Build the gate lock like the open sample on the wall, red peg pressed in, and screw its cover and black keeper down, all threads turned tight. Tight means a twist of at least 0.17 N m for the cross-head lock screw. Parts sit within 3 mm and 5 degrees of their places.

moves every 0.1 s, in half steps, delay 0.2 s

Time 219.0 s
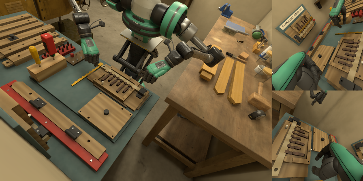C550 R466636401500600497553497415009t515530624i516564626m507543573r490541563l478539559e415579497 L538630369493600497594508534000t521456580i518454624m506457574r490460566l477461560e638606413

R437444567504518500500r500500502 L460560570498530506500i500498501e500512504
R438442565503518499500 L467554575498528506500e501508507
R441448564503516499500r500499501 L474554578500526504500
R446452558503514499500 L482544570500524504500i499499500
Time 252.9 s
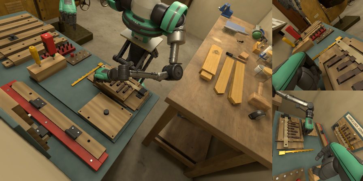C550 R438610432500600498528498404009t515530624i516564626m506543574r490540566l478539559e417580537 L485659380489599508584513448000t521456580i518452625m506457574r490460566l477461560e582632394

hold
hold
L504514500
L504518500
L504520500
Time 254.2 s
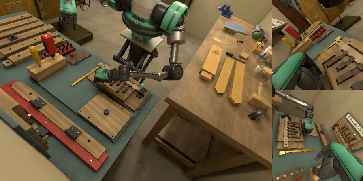C550 R438610433500600498528498404009t515530624i516564626m506543574r490540566l478539559e417580537 L485659381488599507584514448000t521456580i518455624m506457574r490460566l477461560e583632395

L503480499i500499500
L500482500
Li500498501
hold
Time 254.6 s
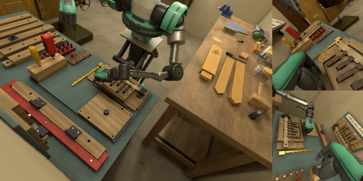C550 R438610432500600499528499404009t515530624i516564626m506543574r490540566l478539559e417580536 L486657380490599507584512447000t521456580i518455624m506457574r490460566l477461560e582631394

hold
L500504500
L500508500
L497508501502498501500
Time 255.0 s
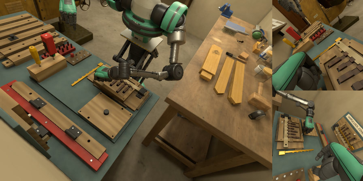C550 R438610432500600499528499404009t515530624i516564626m506543574r490540566l478539559e417580537 L486656380490599507584512447000t521456580i518453624m506457574r490460566l477461560e582631394

L497508501
L497508501
L497506501
hold
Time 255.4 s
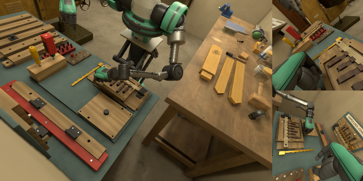C550 R438610432500600499528499404009t515530624i516564626m506543574r490540566l478539559e417580537 L485658380490599508584513448000t521456580i518453624m506457574r490460566l477461560e582632394

hold
Li499499500
hold
hold
hold
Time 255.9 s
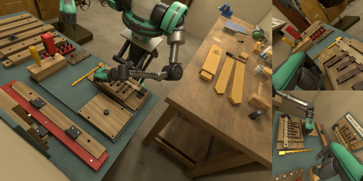C550 R438610432500600499528499404009t515530624i516564626m506543574r490540566l478539559e417580537 L485659380490599508584513448000t521456580i517454624m506457574r490460566l477461560e582632394

L500486500
L503472499
L503470499
L502478501
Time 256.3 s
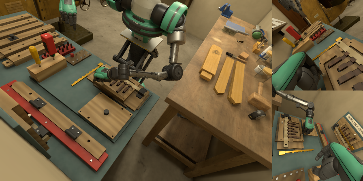C550 R438610432500600499528499404009t515530624i516564626m506543574r490540566l478539559e417580537 L485656380490599508584513448000t521456580i517454624m506457574r490460566l477461560e582631394

hold
L500496500
hold
L500500500
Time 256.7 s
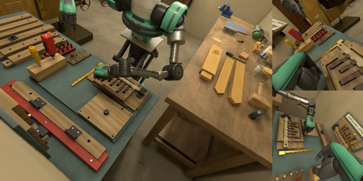C550 R438610432500600499528499404009t515530624i516564626m506543574r490540566l478539559e417580537 L485653380490599508584513448000t521456580i517454624m506457574r490460566l477461560e582630393

hold
L502506501
L502510501
L502512501
L500512500497502501500
